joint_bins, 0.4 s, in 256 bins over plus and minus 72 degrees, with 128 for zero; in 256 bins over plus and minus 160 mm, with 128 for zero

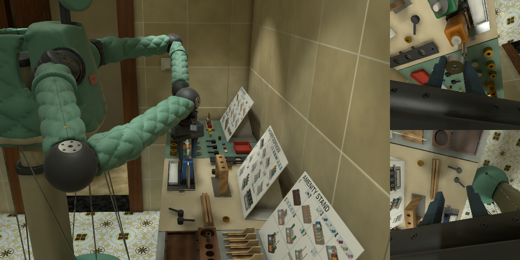R joints 55 70 -60 134 -102 95 126, 541 -322 311, 0 0 -100, -90 -43 0, 41. L joints 94 47 -115 134 66 -84 144, 550 187 238, 15 21 -97, -80 59 0, 32. Torso joints 846. Base. Camera 516 -1446 835, 4 93 -35, 100 -4 1

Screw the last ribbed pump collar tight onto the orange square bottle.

128 128 128 128 128 128 128 95 121 127 126 124 121 132 129 0 128 128 128 128
